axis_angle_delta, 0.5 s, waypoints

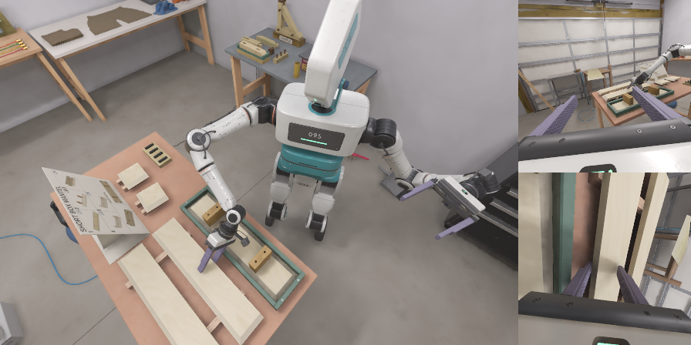R 637 -283 41, 63 -30 -71, 64 -31 70, 58. L 352 372 341, 67 -74 -7, -74 -68 1, 128. Base. Camera 810 16 1015, -56 -20 -81, -32 95 -2

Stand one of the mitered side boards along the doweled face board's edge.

right position: 0.6 -0.3 2.0; rotation: -0.40 -0.92 0.00 8.5
left position: 0.0 0.0 0.0; rotation: 0.50 0.31 0.81 0.1
base: 0.0 0.0 0.0
